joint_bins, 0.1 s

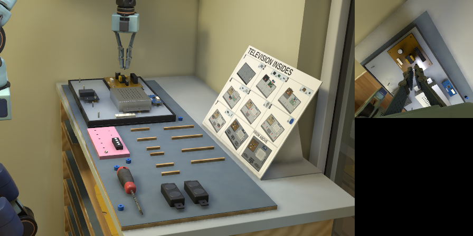R joints -41 38 -21 85 15 60 -53, 524 253 128, -1 0 -100, 94 -35 -1, 8. Torso joints 397. Base. Camera 60 -1646 644, 32 88 -35, 95 -32 4

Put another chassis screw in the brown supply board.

128 140 129 107 130 137 133 10 128 128 128 128
